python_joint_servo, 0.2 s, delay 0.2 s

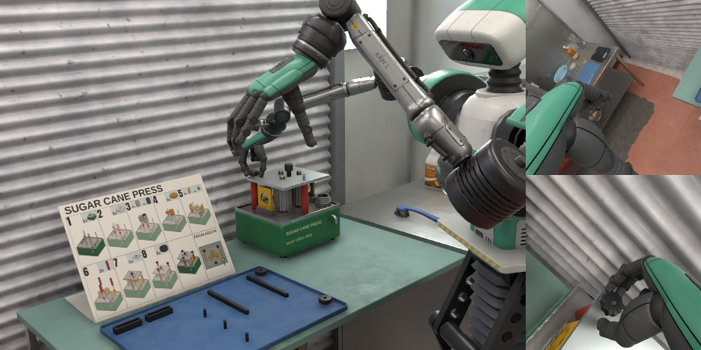R joints 16 101 -37 76 82 -42 41, 385 -718 229, -1 0 -100, 66 -75 -1, 34, tips 15 22 124, 24 71 125, 7 72 125, -9 40 66, -21 39 59. L joints 89 41 -44 95 62 -109 38, 504 208 526, 0 0 -100, -100 0 0, 96, tips 15 12 123, 21 -106 124, 4 -106 125, -13 -107 122, -28 -104 102. Torso joints 447. Base. Camera 689 1153 739, -17 -95 -26, -98 18 -4
right.servo_j([0.275, 1.761, -0.645, 1.330, 1.424, -0.738, 0.713])
right.gripper.move(0.034)
right.move_thumb(0.015, 0.022, 0.124)
right.move_index(0.024, 0.071, 0.125)
right.move_middle(0.007, 0.072, 0.125)
right.move_ring(-0.009, 0.040, 0.066)
right.move_little(-0.021, 0.039, 0.059)
left.servo_j([1.551, 0.713, -0.772, 1.661, 1.089, -1.899, 0.668])
left.gripper.move(0.096)
left.move_thumb(0.015, 0.012, 0.123)
left.move_index(0.021, -0.106, 0.124)
left.move_middle(0.004, -0.106, 0.125)
left.move_ring(-0.013, -0.107, 0.122)
left.move_little(-0.028, -0.104, 0.102)
torso.move(0.447)
base.move(0.000, 0.000, 0.000)

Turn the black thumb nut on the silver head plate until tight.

right.servo_j([0.498, 1.676, -0.795, 1.101, 2.057, -0.751, -0.449])
right.gripper.move(0.033)
right.move_thumb(0.015, 0.023, 0.124)
right.move_middle(0.007, 0.071, 0.125)
left.servo_j([1.551, 0.713, -0.772, 1.659, 1.088, -1.898, 0.666])
base.move(0.000, 0.000, -0.001)
